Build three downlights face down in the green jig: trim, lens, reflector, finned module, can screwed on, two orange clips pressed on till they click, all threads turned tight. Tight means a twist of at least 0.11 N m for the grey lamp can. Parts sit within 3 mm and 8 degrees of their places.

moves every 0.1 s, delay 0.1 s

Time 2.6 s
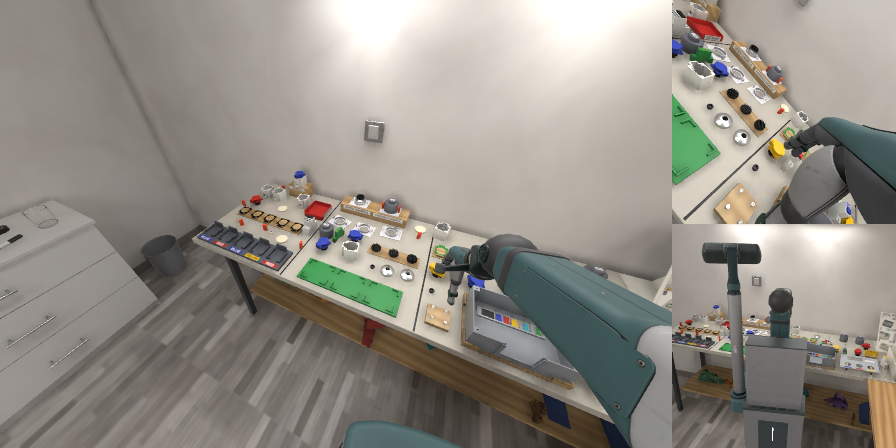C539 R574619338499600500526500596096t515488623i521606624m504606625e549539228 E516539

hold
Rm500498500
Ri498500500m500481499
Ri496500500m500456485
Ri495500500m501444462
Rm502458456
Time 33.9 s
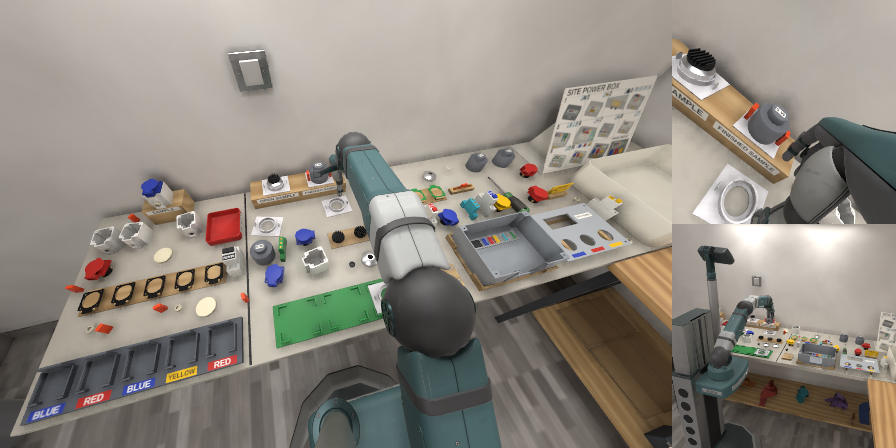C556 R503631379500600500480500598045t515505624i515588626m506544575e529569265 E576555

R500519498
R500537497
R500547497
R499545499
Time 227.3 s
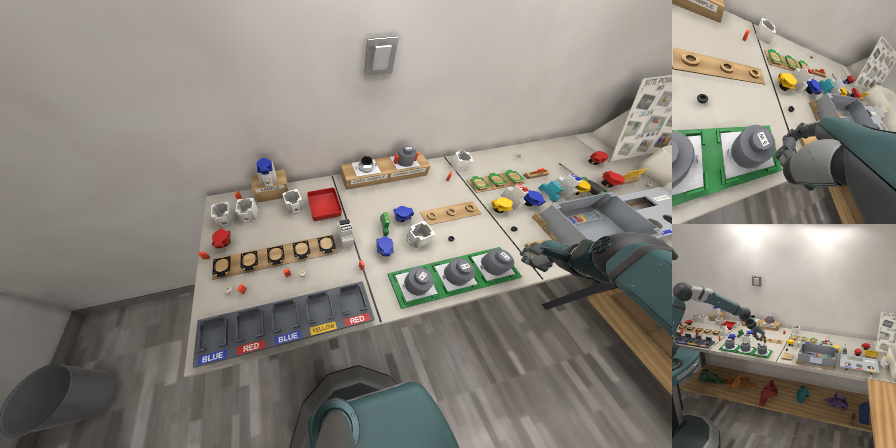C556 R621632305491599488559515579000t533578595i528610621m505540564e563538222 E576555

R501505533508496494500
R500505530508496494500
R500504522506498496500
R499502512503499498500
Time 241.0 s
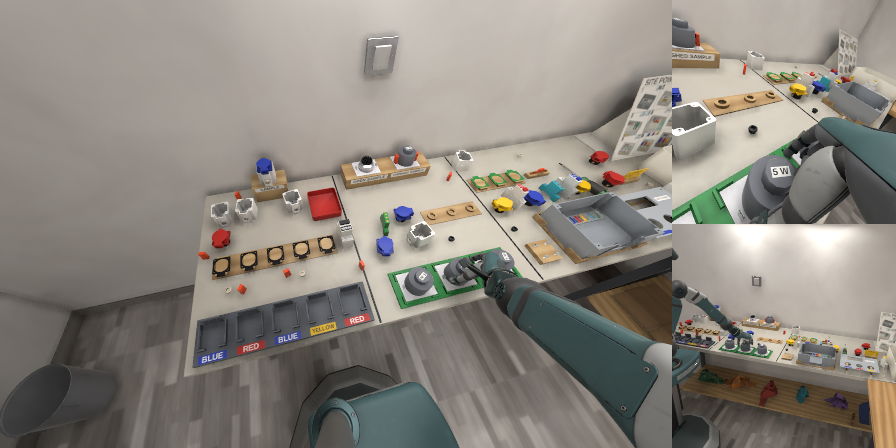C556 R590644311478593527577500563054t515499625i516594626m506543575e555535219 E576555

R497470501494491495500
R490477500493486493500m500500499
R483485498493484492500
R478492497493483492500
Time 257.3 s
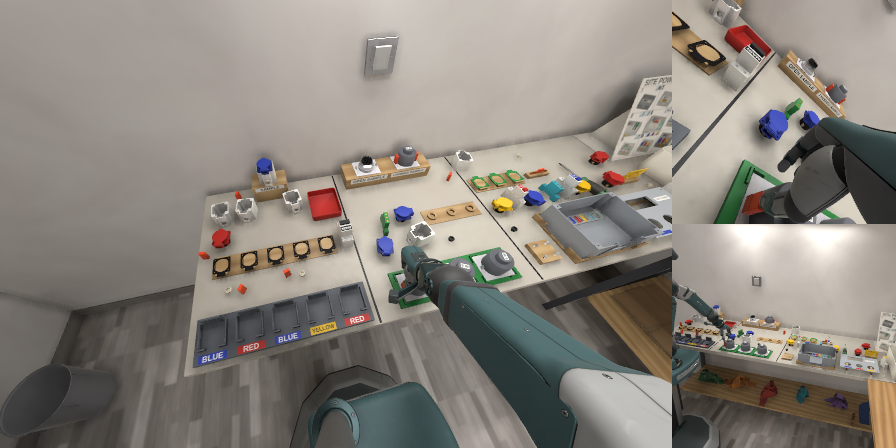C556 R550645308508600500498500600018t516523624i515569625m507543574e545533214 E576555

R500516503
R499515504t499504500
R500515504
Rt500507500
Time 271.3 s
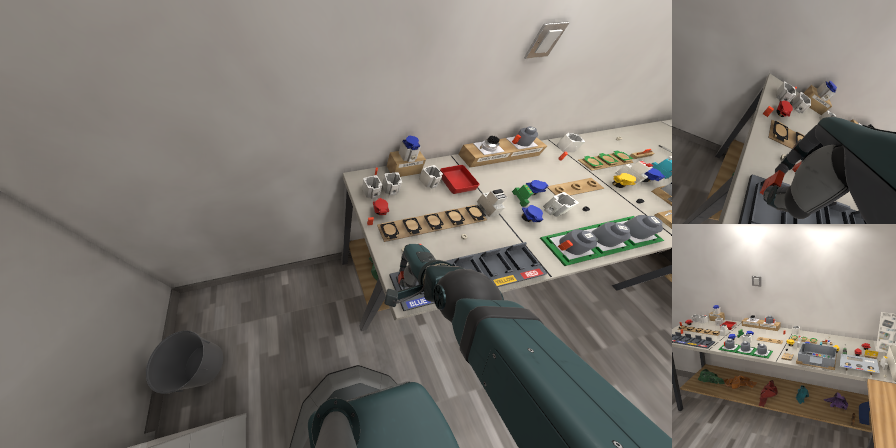C556 R543627299495600501510500599007t515531624i516561625m507544571e544531193 E576555

B531500500
B535500500
B540500500
B545500501
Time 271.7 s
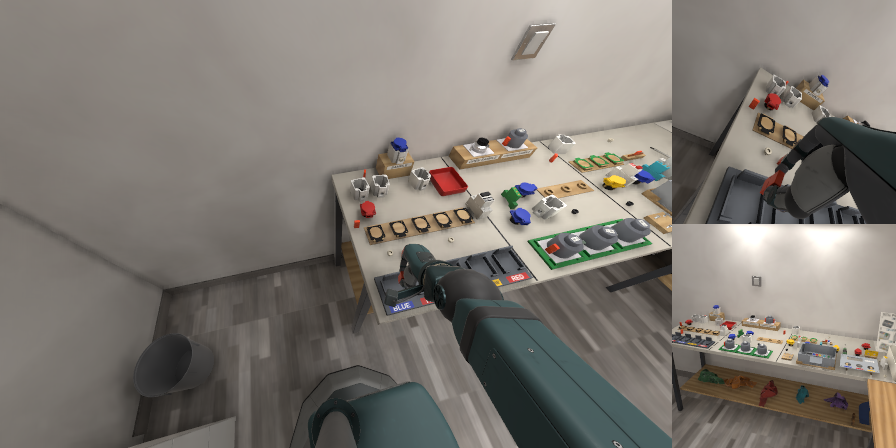C556 R543627299495600501510500599007t515531624i516561625m507544571e542531193 E576555

B550500501
B554500500
B557500500
B560500500
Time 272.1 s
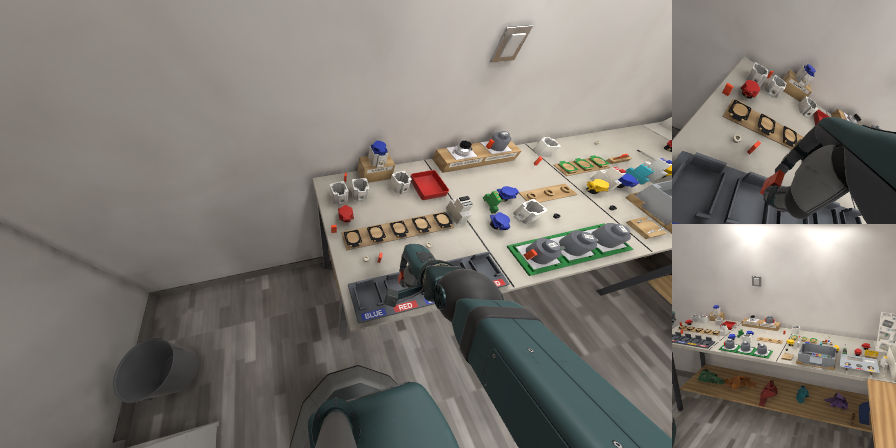C556 R543627299495600501510500599007t515531624i516561625m507544571e543531193 E576555

B564500500
B568500500
B571500500
B572500501
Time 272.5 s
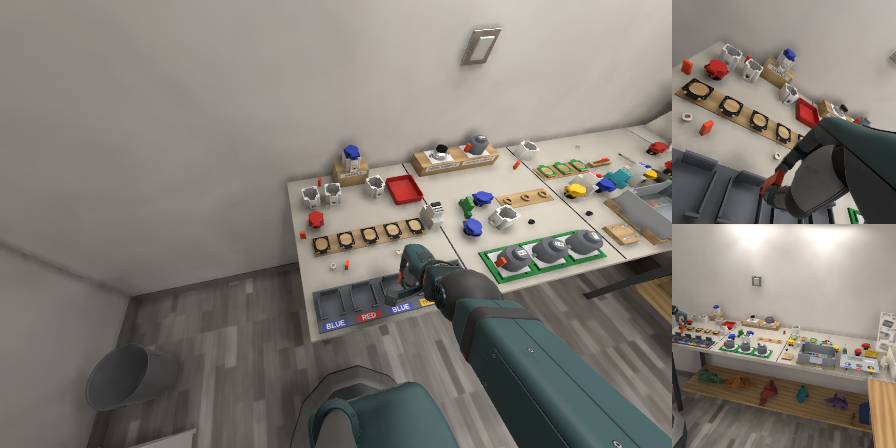C556 R543627299495600501510500599007t515531624i516561625m507544571e540531192 E576555

B574500501
B576500501
B578500500
B579500500
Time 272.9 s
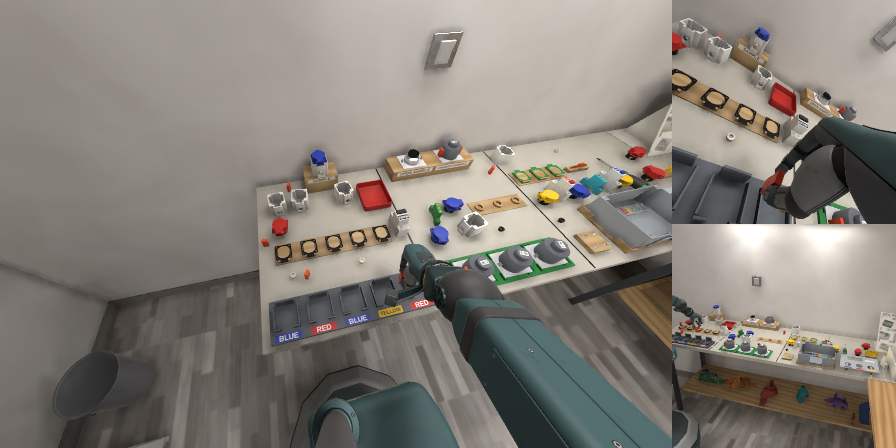C556 R543627299495600501510500599007t515531624i516561625m507544571e539531192 E576555

B580500500
B579500500
B579500500
B579500500
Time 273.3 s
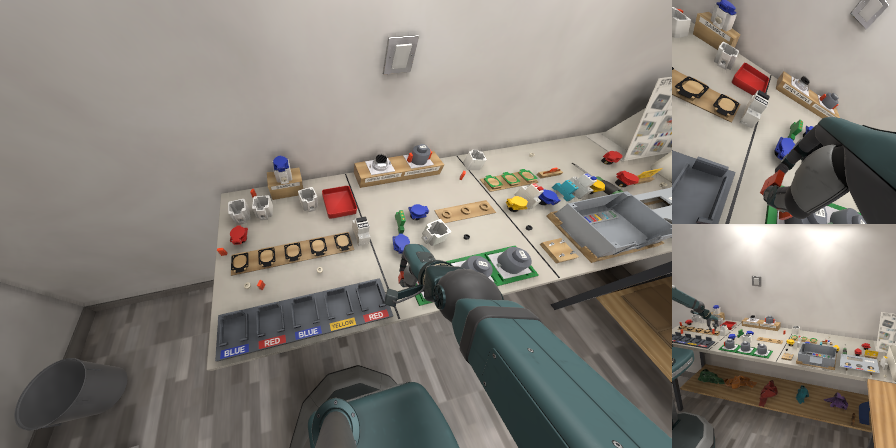C556 R543627299495600501510500599007t515531624i516561625m507544571e539531192 E576555

B578500501
B577500501
B576500501
B574500500
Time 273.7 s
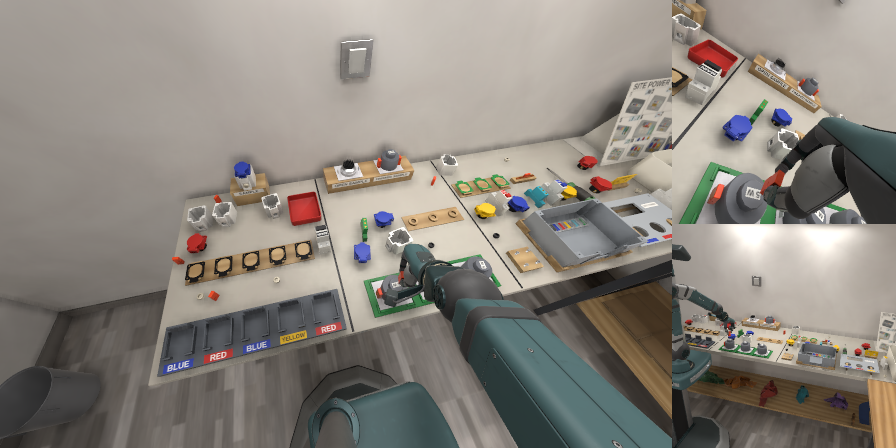C556 R543627299495600501510500599007t515531624i516561625m507544571e540531192 E576555

B572500500
B569500500
B567500500
B563500500
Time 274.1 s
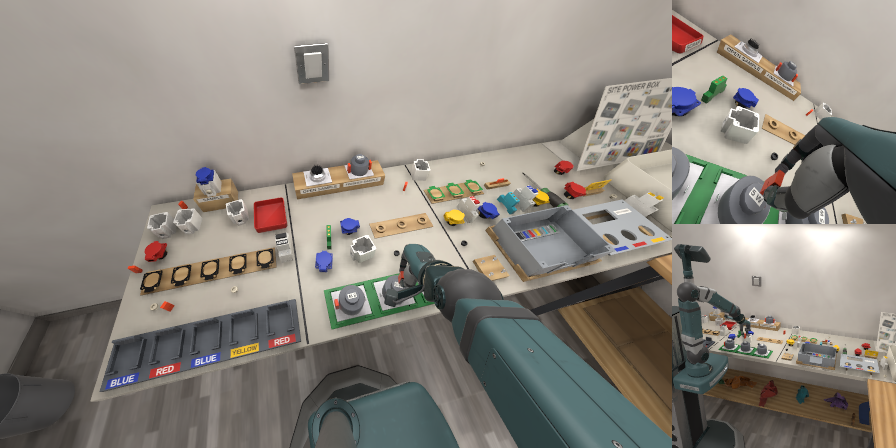C556 R543627299495600501510500599007t515531624i516561625m507544571e540531192 E576555

B560500500
B556500500
B552500500
B547500501
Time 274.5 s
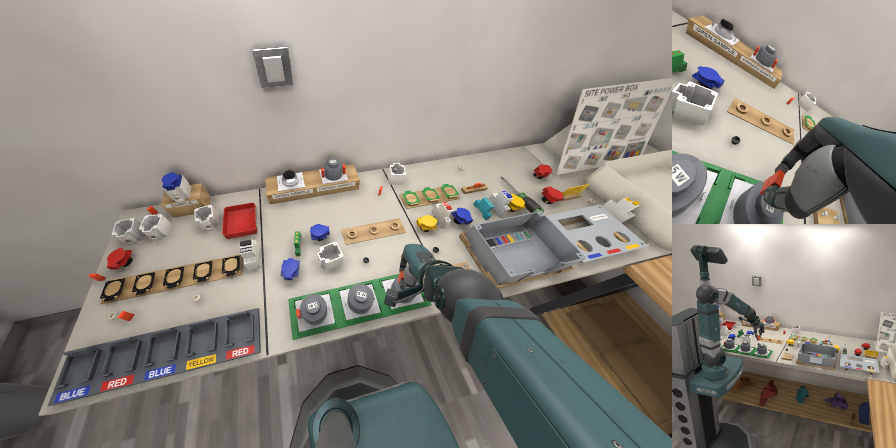C556 R542627299495600501510500599007t515531624i516561625m507544571e541531192 E576555

B543500501
B539500500
B534500500
B529500500
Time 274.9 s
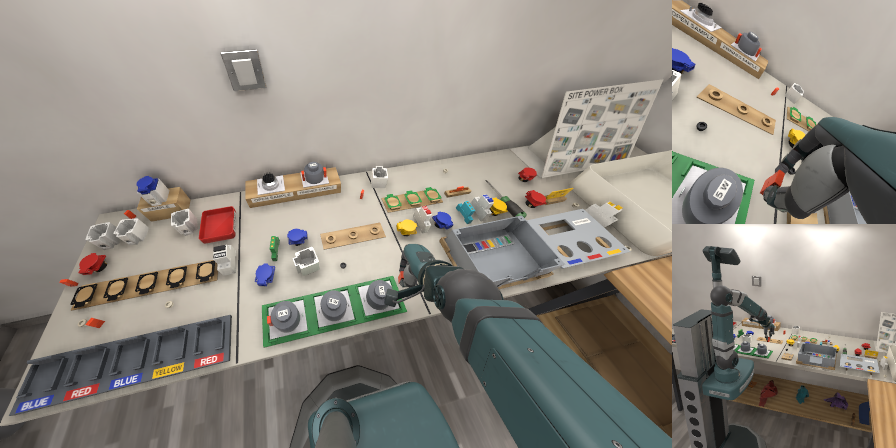C556 R542627299495600501510500599007t515531624i516561625m507544571e541531193 E576555

B524500500
B519500500
B513500500
B507500500
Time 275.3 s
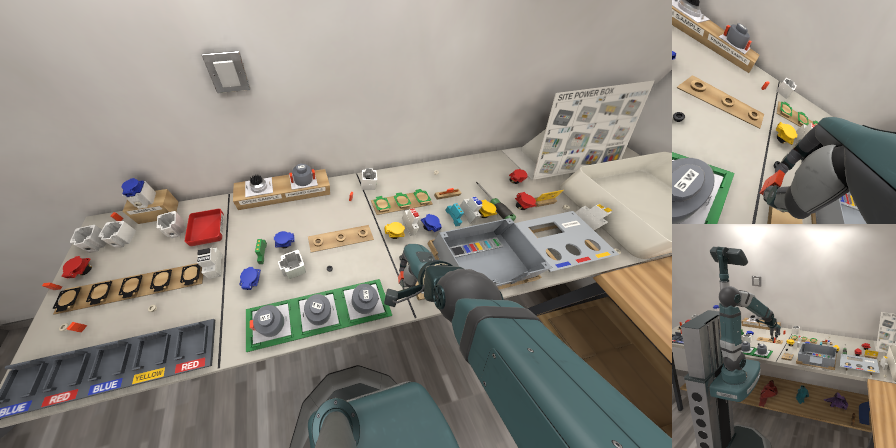C556 R542627299495600501510500599007t515531624i516561625m507544571e542531193 E576555

hold
hold
R489500499500497500500
R478500498500495500500
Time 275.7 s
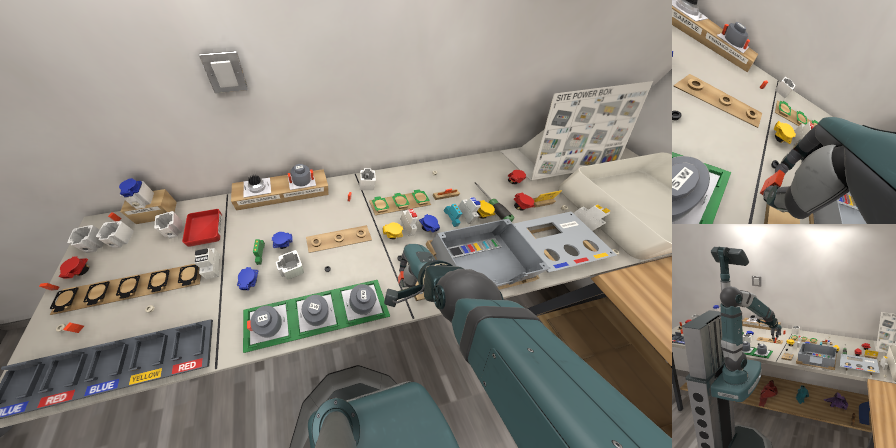C556 R542627299495600501510500599007t515531624i516561625m507544571e543531193 E576555

R465500496500492501500
R456500494500490501500
R451500491500488501500
R449500489500487501500
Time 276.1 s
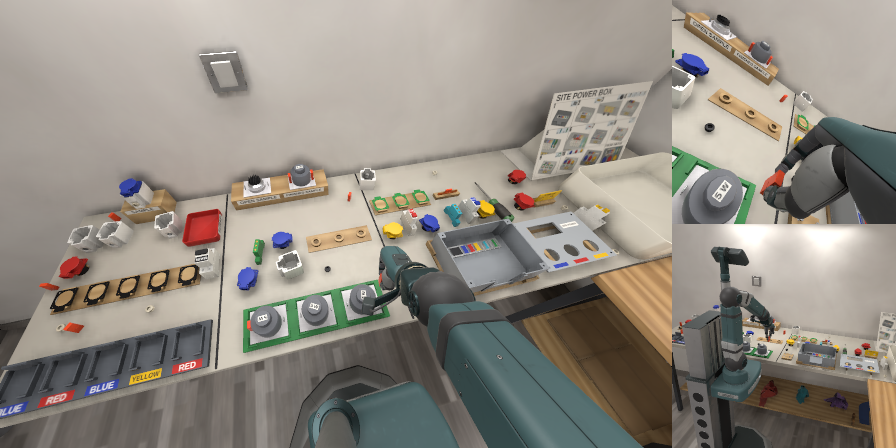C556 R526627297494600500495500600007t515531624i516561625m507544571e544531192 E576555

R447501486500487502500
R448503483500488502500
R454510482499489502500
R462518484499491501500
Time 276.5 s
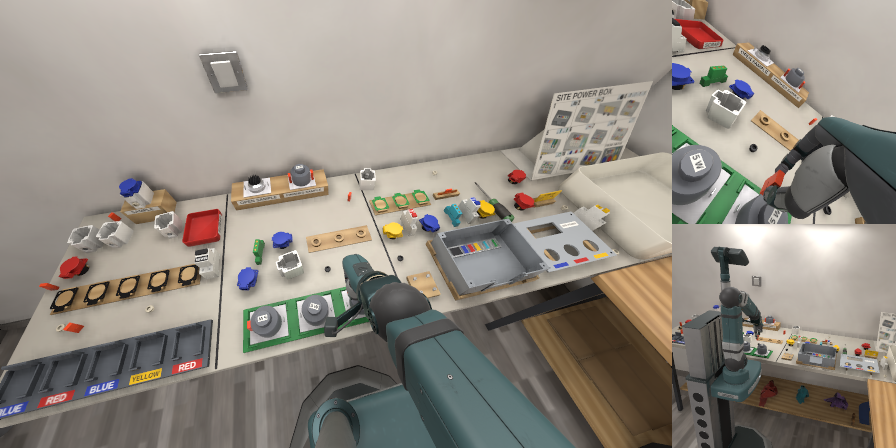C556 R507629291492600498478500598007t515531624i516561625m507544571e544531192 E576555

R475522489500494501500
R486520493500497501500
R494512496
hold
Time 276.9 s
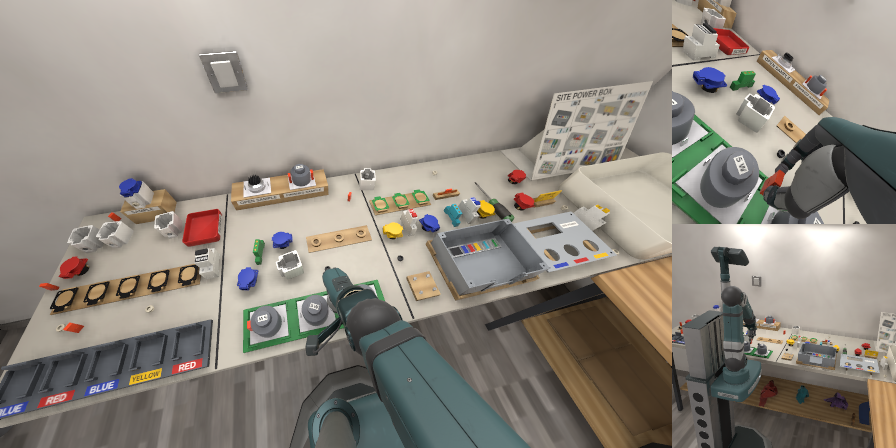C556 R500636287492600498473500596007t515531624i516561625m507544571e543531196 E576555

hold
R500500499
R500502500t501504499m500500499
R501512500t501505499i500497499m500500498
R502523500m500500497
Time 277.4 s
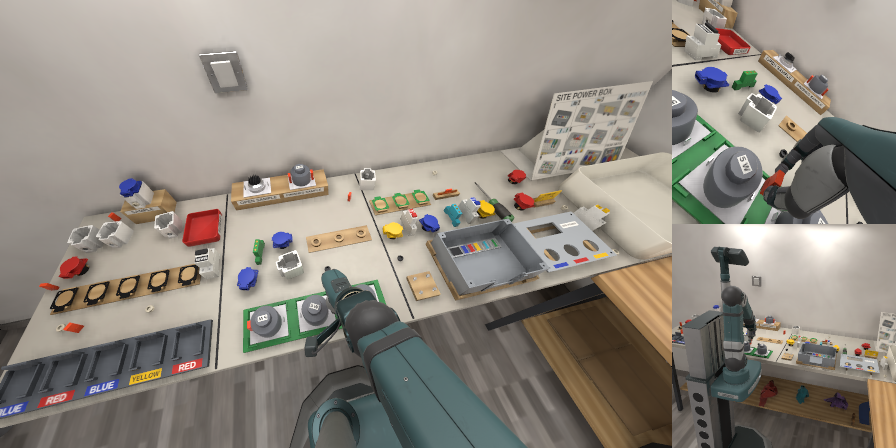C556 R500637287491600498473500596007t515531624i516561625m507544571e543531197 E576555

R502526500i501496499
R500523500m500500498
R499517499m500500498
R499512498i500496499
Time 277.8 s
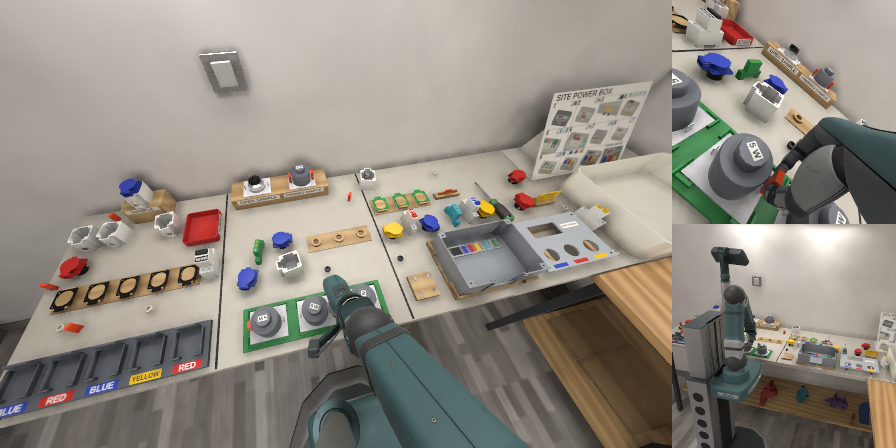C556 R500646287492600498473500596006t516532624i516561625m507544568e540532204 E576555

R500506499
hold
R500501500
hold
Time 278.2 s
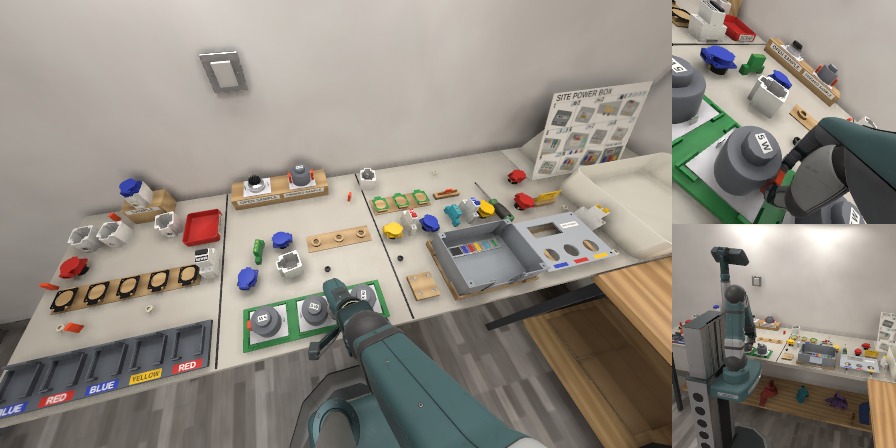C556 R500649287491600498473500596006t516532624i515561625m507544566e539532207 E576555

Rt500503499i500497499
Rt500501500i500499500
Rt500499500i500501500
Rt500497500i500503500
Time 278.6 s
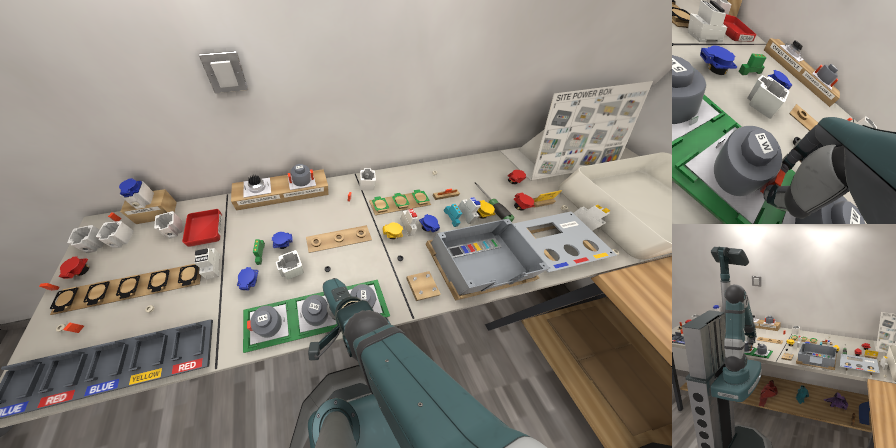C556 R500649287491600498473500596006t516531624i515561625m507544566e538532207 E576555

Rt500495500i500505500
Rt500494500i500507500m500500502
Rt500496500m499501504
Ri500503500
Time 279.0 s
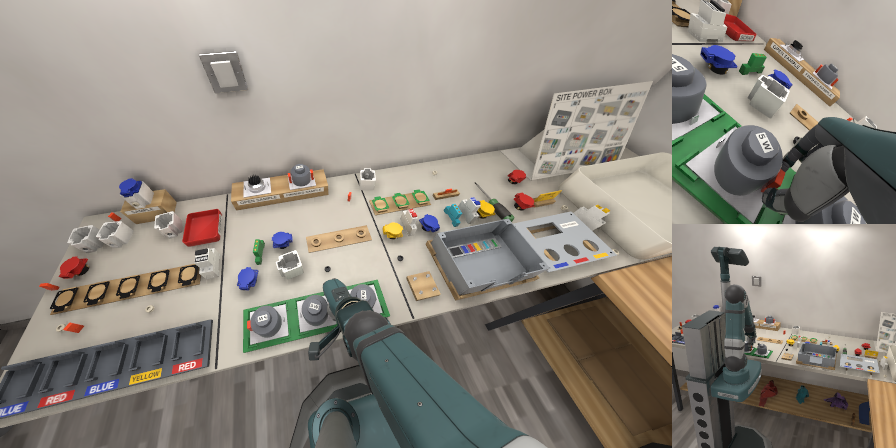C556 R500650287491600498473500596013t515527624i515566625m507544567e538532207 E576555

Rm500501503
Rm500500502
R500498501m500500502
R498491503m500500502
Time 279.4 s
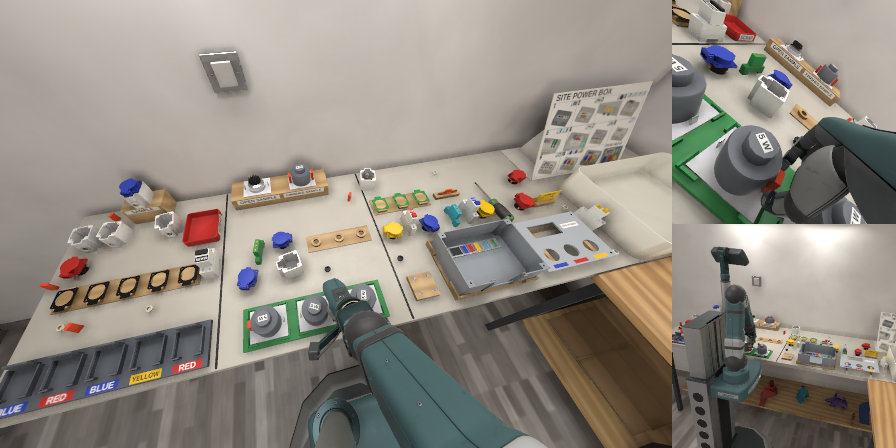C556 R500650287491600498473500596017t515525624i516569625m506545571e538532207 E576555

R497484507m500500502
R496484511500499499500
R496491513
R497501509m500499501
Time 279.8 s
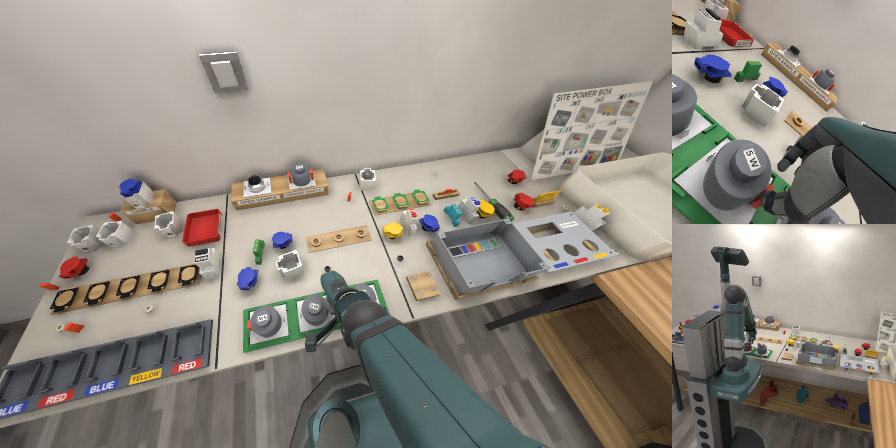C556 R499644290492600498472500596017t515525624i516569625m506544573e539532205 E576555

R499509504
R500513500
R501516500t500500501
R500516503
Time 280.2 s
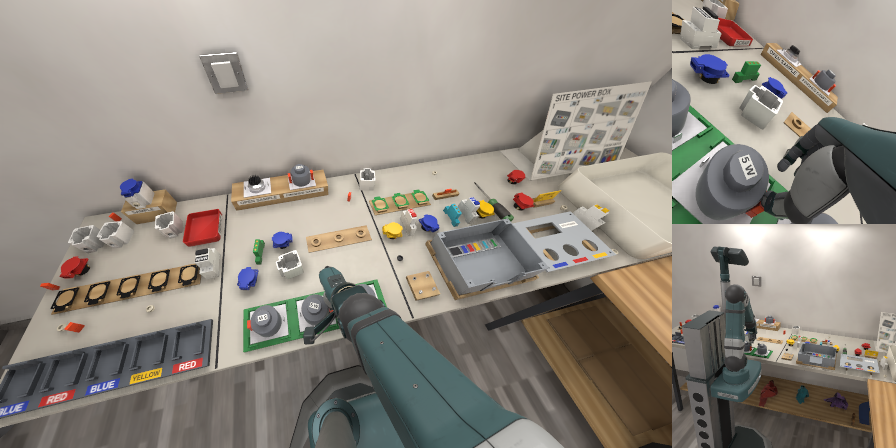C556 R498645293492600497472500596016t515525623i516569625m506543574e538532209 E576555

R500514505
R500514504
Rt501504501
R502515498t501506500
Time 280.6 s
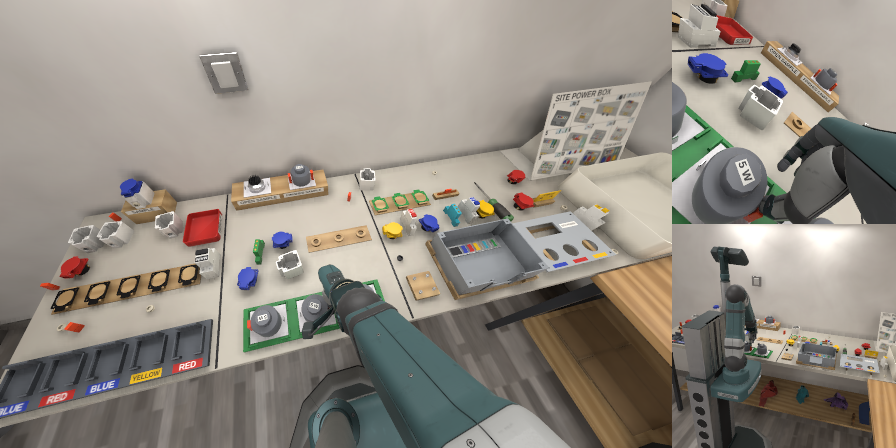C556 R497645294493600496472502596021t514520625i516569625m506543574e537533210 E576555

R503516495t501507500
R503516493t501508500
R503515492
hold
